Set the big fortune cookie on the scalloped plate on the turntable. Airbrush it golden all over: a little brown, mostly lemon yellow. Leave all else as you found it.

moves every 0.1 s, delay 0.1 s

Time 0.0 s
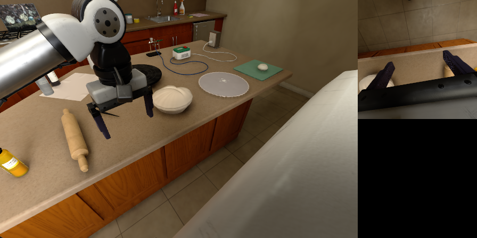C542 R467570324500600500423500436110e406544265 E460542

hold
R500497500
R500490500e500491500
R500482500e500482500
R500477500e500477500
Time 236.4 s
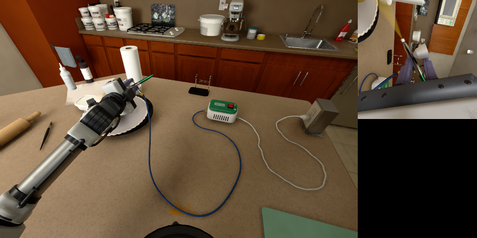C542 R456573389516509598464408514025e409592254 E500542

R506497514501495499500
R508499512501495500500
R508500518500494500500
R504500526500492500500
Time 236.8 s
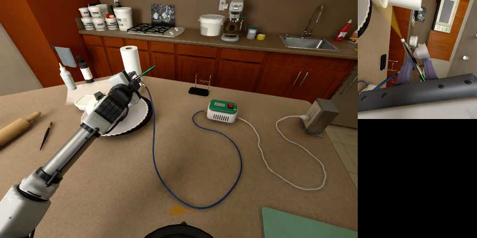C542 R459572397509507599461408510025e411597265 E500542

R499499534500490500500
R491499541500487500500
R486500540500486500500
R486500531501488500500e514500532
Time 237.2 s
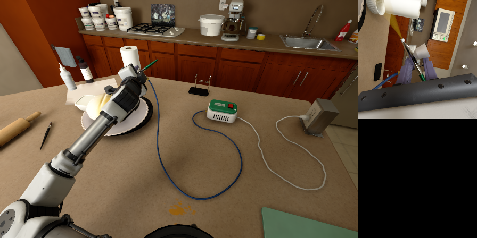C542 R457572412493508599460408505025e418600283 E500542

R487499523501492500500
R489498522500498500500
R491499529500503500500
R494499541500508500500
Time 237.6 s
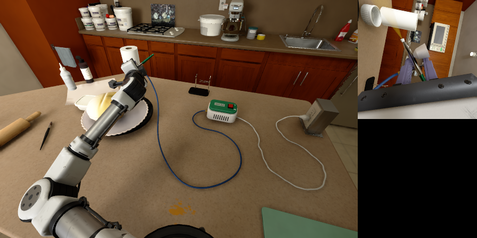C542 R453572422484508598460408501025e420599289 E500542

R504503543501511502500e509484521
R525509531502511507500e510493518
R543516518503510511500e513507517
R551520513503509513500e515513517
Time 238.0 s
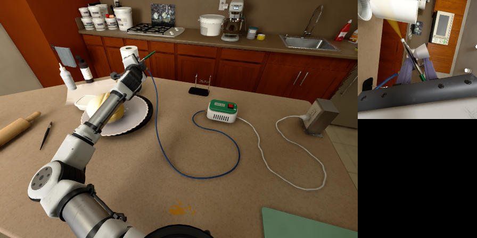C542 R456574438497506600465406505025e424594297 E500542

R551521513504509513500e516512517
R551522513504509513500
R551521513503508514500
R552521513503508514500
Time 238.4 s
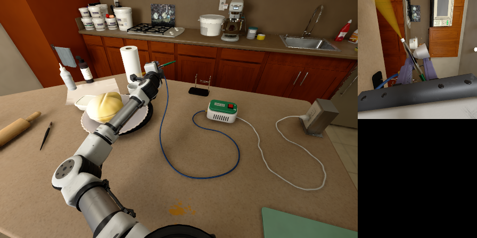C542 R478583443510501600484401503025e431599305 E500542

R551520513503509513500
R551521513503509513500
R550521513503508513500
R550521513503508513500
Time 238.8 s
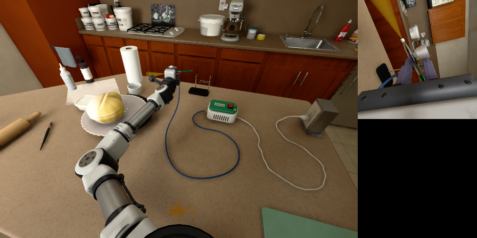C542 R503594449524500597507400498025e443603315 E500542

R547519517503508512500
R539513527503506508500
R530507537501503504500
R523502546500501502500
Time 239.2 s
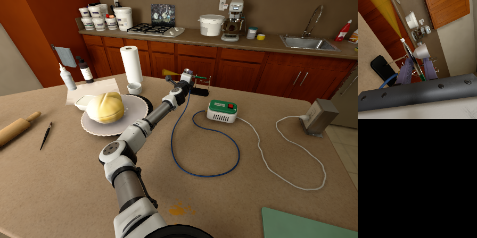C542 R522601458534500594521403492025e459602325 E500542

R517498545
R510499533
R506500522500499499500
R504499518
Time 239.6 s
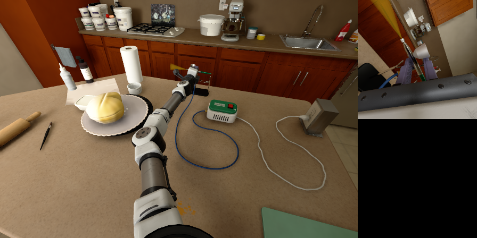C542 R529602474534501594523403492025e480597334 E500542

R504503514
R504513505
R508519497
R515516494
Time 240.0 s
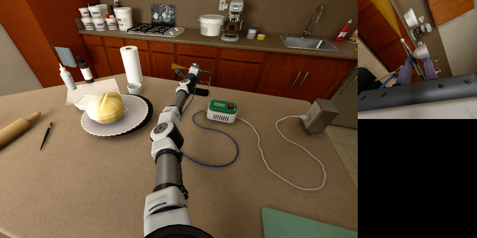C542 R531605478534501594523403493025e489599335 E500542

R519513493
R518517494500500500500
R512518497
R506517499
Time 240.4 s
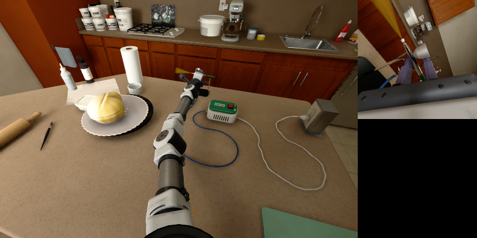C542 R538609476534498594522403490025e493606334 E500542

hold
hold
R501503502500500500500
hold
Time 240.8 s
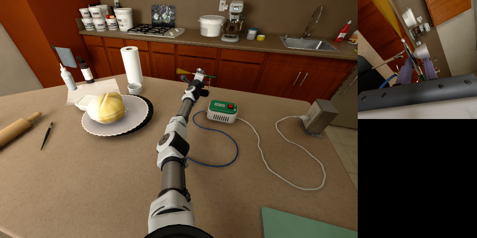C542 R538609476533497594522403489025e494606334 E500542

hold
hold
hold
hold
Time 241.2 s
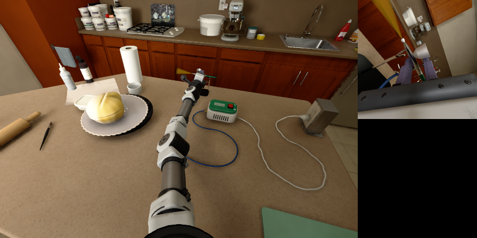C542 R538609476533497594522403489025e494606333 E500542

hold
hold
R499499500500500500513
hold
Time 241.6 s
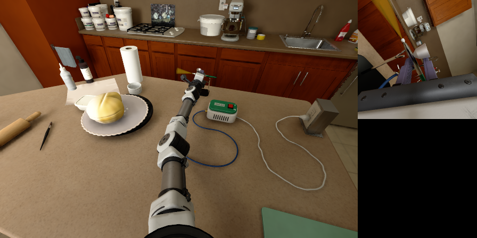C542 R538609476533497594522403489025e494606333 E500542

hold
hold
hold
hold
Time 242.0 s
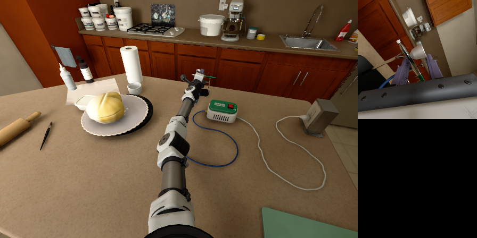C542 R538609476533498594522403490038e494606333 E500542

hold
hold
R503508499498500501510
R505515498497501502500
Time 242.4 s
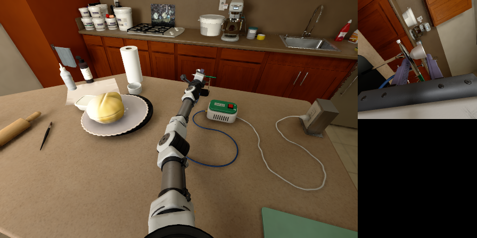C542 R538610476533498594522403490038e494606333 E500542

R505512499497501502500
R503506500
R503508500498500501500
hold
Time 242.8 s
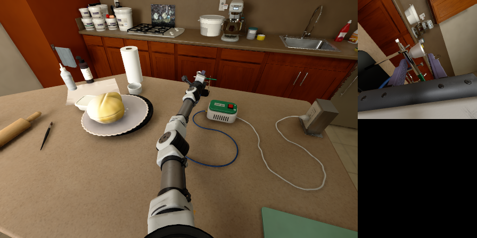C542 R540613476534501594525403492047e494605334 E500542

R501509501497500496500
R499509501496500491500
R498508501495500489500
R497508499495500489500
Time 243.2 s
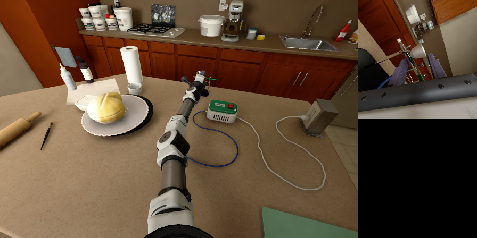C542 R539613476534501594519402495047e494605334 E500542

R494507491495500492500
R492507481496500494500
R489506476496500495500
R490503477495501495500
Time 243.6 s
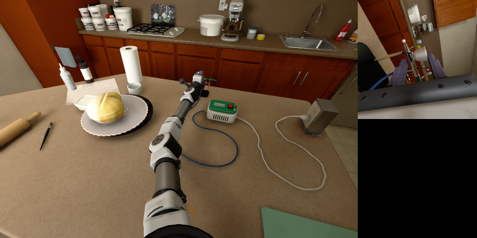C542 R536613471534501594505400500047e481610331 E500542

R494498482491501499500
R498493487486501503495
R500490490483501506500
R500490492482500507500
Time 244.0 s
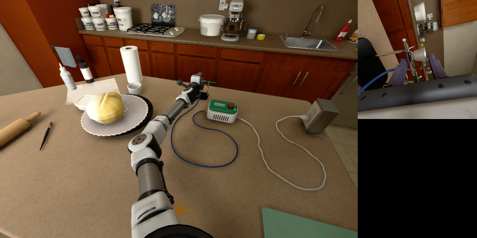C542 R534610464535515593505401514048e467592331 E500542

R502490494483500506495
R503490496486500505495e519430504
R503490498488500504495e525442501
R502490498488499504495e524459500
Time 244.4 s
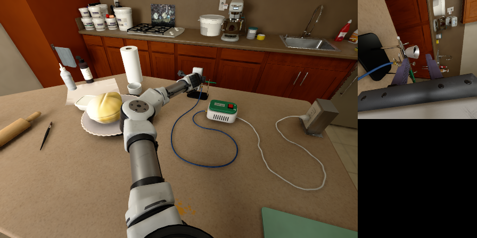C542 R534606462532537587514407535036e473563333 E500542

R504489497488499503495e517479500
R506490497487500503495e513495501
R507489497485501504495e517503504
R508489496485502505495e524504507
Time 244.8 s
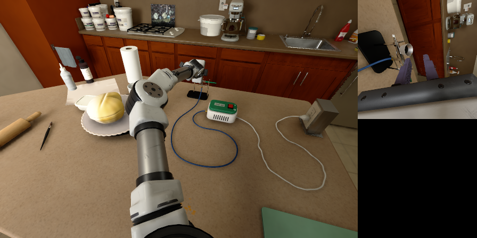C542 R535601462528554580518416550026e480558334 E500542

R506493496490501503495
R502498498496500501495
R500500500499500500495
R499500500500500500495
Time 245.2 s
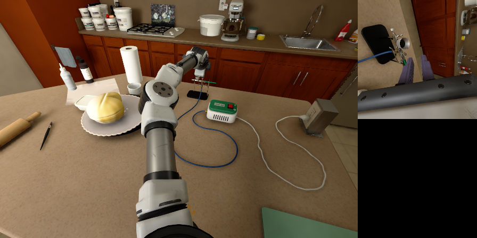C542 R537598461526564572522423560016e485559335 E500542

R500500500500500500495
R500500500500500500496
hold
R500501501500500500497
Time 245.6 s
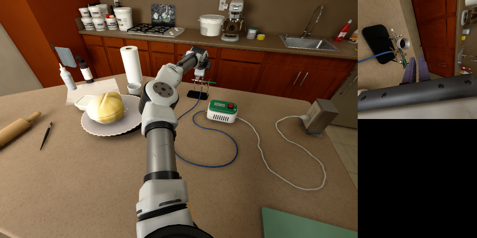C542 R537598460527564572522423560007e485559335 E500542

R499500501
R496499495499499500500
R483497480497497501500
R470495466495495502500
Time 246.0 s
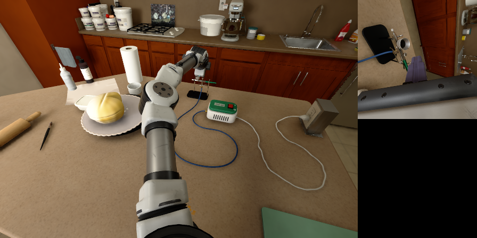C542 R536598459526565572521424561000e480555333 E500542

R464495459493494502500
R465496458492494502500e457480477
R466496458492494502500e455494479
R465495459492495502500e456503479
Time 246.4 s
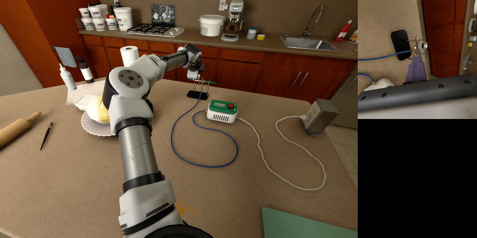C542 R521596442518572567518430570000e461546323 E500542

R464495459492495502500e459508480
R464496461492494502500e462513480
R462499465492494502500e467510480
R460503471493495502500e473503479
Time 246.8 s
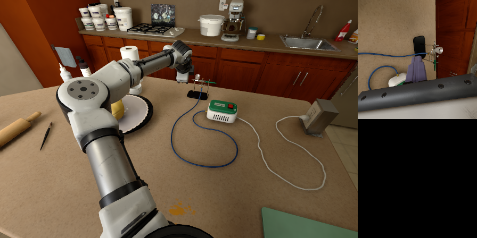C542 R505594426510579561513438578000e445550314 E500542

R457506477494497503500e477499480
R455510483494499503500e479502481
R453514488494500503500e482505484
R451517492495500504500e484507486
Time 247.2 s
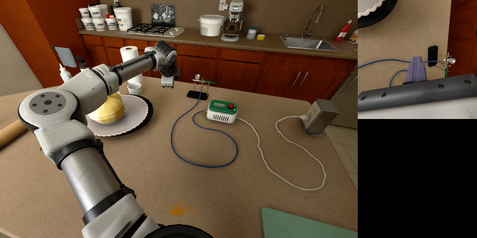C542 R486597417505584554512446583000e435551306 E500542

R450517494495500504500e486508488
R450518494495499504500e487509489
R451518494495499504500e489509490
R456520495496500503500e491509493
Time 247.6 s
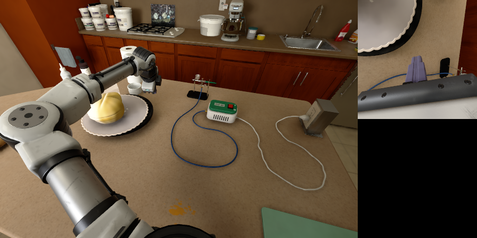C542 R465605414499588548515453587000e430555301 E500542

R470526496497500502500
R485532498
R494537500
R498534500e498514503
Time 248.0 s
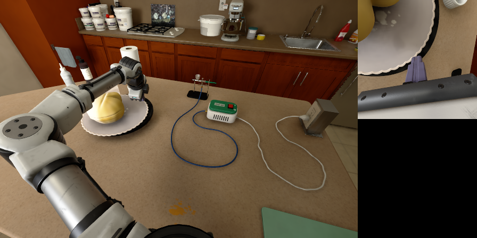C542 R454617413497589545516456589000e427561300 E500542

R500520500
hold
hold
hold
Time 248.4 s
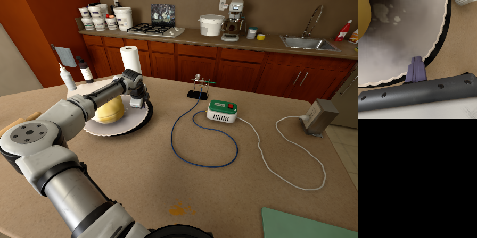C542 R454624413497589545516456589000e427563300 E500542

hold
hold
R500501500
R500503500
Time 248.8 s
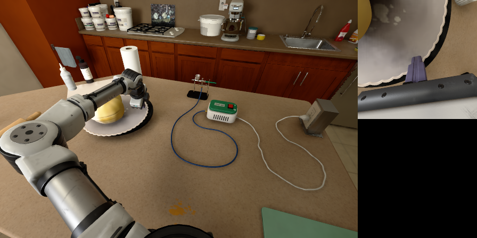C542 R454624413497589545516456589000e427563300 E500542

R500505500
R500506501
R500506500
R500505500
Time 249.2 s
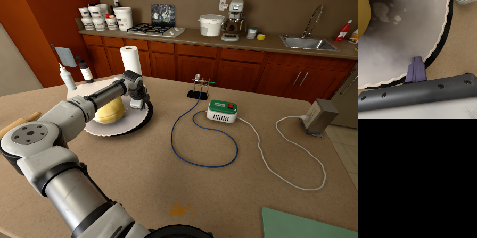C542 R454626413497589545516456589000e427564301 E500542

R500505500
R500506500
R499500500
hold
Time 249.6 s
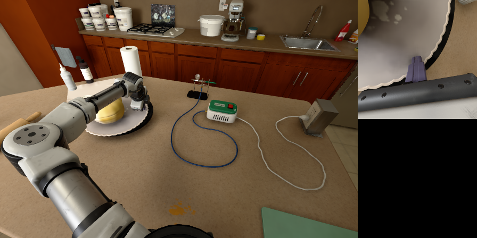C542 R454627413497589545516456588000e426565301 E500542

hold
R500500500
hold
hold
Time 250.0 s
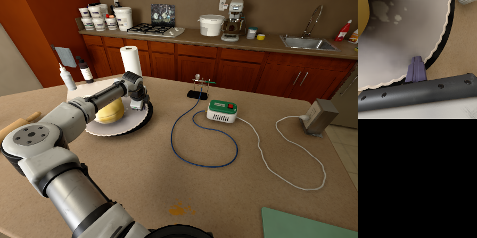C542 R454626413497589545516456589000e426565301 E500542

R499502500
R499503498
R500504488501500499500
R500503477502500498500
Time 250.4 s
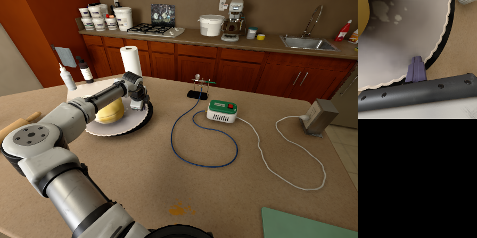C542 R454627412497589545516456588000e425565299 E500542

R497503468501500496500e481499469
R494504464501500495500e480500464
R489504461500500495500e480502460
R483504460499500495500e482503459
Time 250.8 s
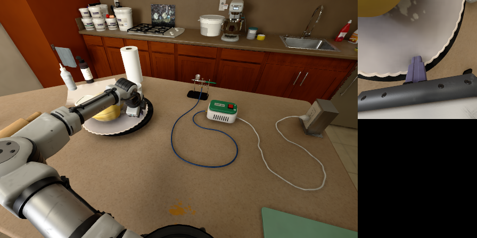C542 R452627401501588547514453587000e419564288 E500542

R476504462e485502460
R470505466e488503463
R465505473e490506466
R461504479e493507474
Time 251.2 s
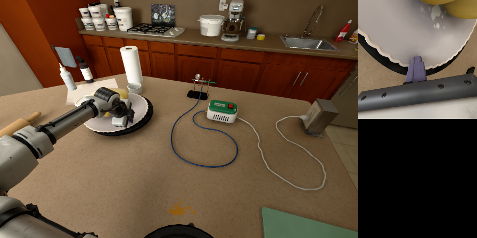C542 R439626385505588548512452587000e411565268 E500542

R457504487e495508480
R454504494499500499500e497509489
R453504503e499509500
R454503510e500511508
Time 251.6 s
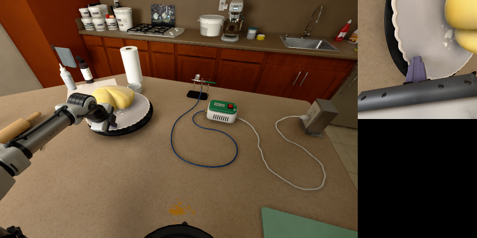C542 R421626381506588547511452587000e409569262 E500542

R458503518e502512519
R461502525e506508528
R467502532500500500500e509509538
R472502537e513508542
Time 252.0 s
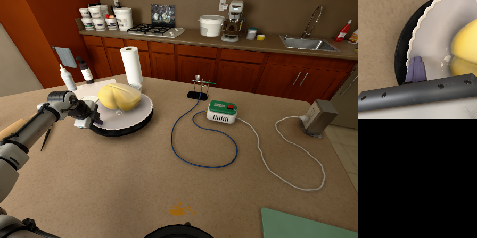C542 R404626389506588546511453588000e412572273 E500542

R480502540
R487501539
R494501536501500500500
R498501530
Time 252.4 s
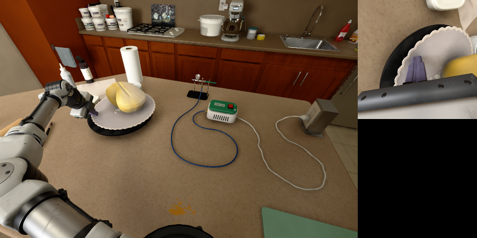C542 R396627405506589546511454588000e420576293 E500542

R500501518
hold
hold
R500501500
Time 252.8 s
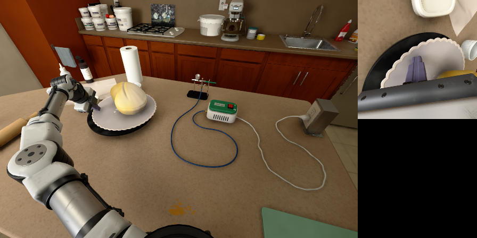C542 R396627411506588547511453588000e423576298 E500542

hold
hold
R500490501
R500477499
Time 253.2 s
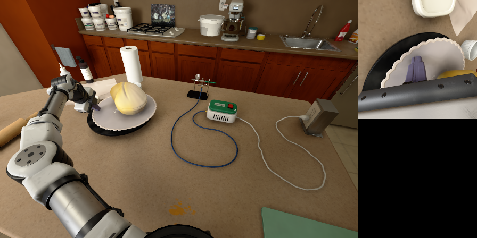C542 R396627411506588546511453588000e423576298 E500542

R497465489e494480490
R494459479500501500540e490475479
R492455477499504500540
R494453482498508500540
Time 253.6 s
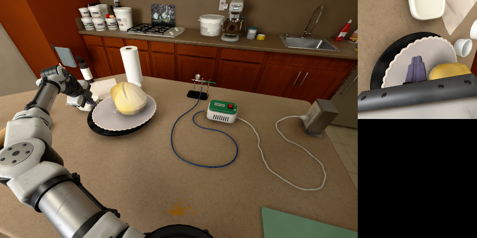C542 R394612405506588546512453587000e421566292 E500542

R497452488497511501540
R502453488496513501527
R509455484497509500500e507474499
R516459479
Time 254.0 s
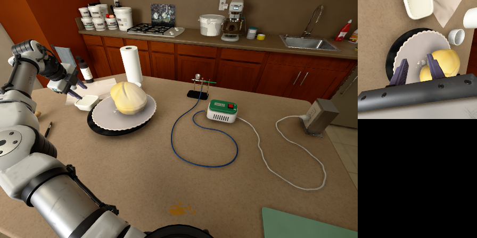C542 R393591399512590541526457586048e424557294 E500542

R520462473
R522466473
R516480483499500500500
hold
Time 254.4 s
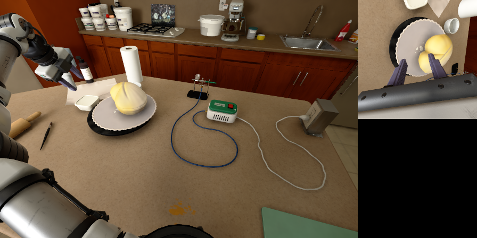C542 R401575389512591541527457586048e420549282 E500542

R501501500
hold
hold
R500501501500499501500
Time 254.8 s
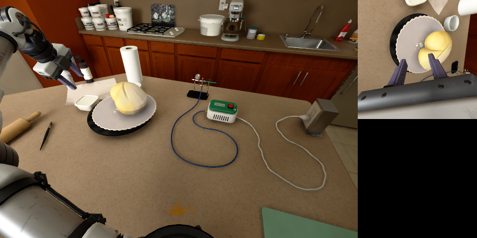C542 R402575389513591540527458587048e420549282 E500542

R499504505500497502500
R497508509500494503500
R496511513499491505500
R496514518499489507500
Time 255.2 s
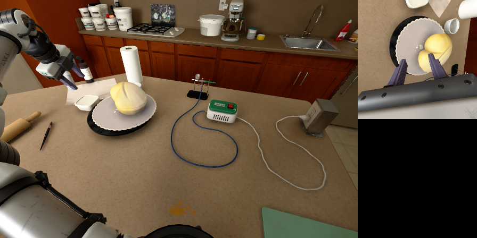C542 R401577391508591540524459588048e420549283 E500542

R497515523501487509500e504505512
R497516527503484510500e504508513
R499516531505483511500e506507515
R501513535508484513500e507507517
